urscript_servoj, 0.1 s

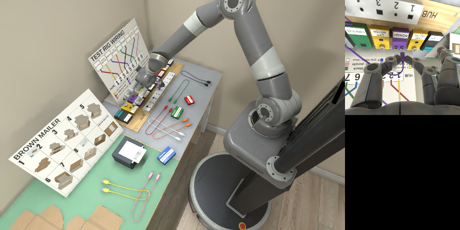R joints 21 46 34 104 -44 13 -76, 715 128 929, 42 27 -87, -36 93 12, 5, tips 0 -15 175, 30 96 176, 0 14 178, -30 95 176. Torso joints 812. Base. Camera 64 595 1777, 37 -44 -82, -76 -65 0
servoj([0.3628, 0.8045, 0.5930, 1.8168, -0.7622, 0.2327, -1.3272])
rq_move(247)
set_thumb([0.000, -0.015, 0.175])
set_index([0.030, 0.096, 0.176])
set_middle([0.000, 0.014, 0.178])
set_ring([-0.030, 0.095, 0.176])
set_torso([0.812])
set_base([0.000, 0.000, 0.0000])

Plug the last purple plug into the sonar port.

servoj([0.2859, 0.8529, 0.5094, 1.7737, -0.7627, 0.1592, -1.2641])
rq_move(255)
set_thumb([0.000, 0.007, 0.165])
set_middle([0.000, -0.022, 0.159])
set_base([0.000, 0.000, -0.0001])
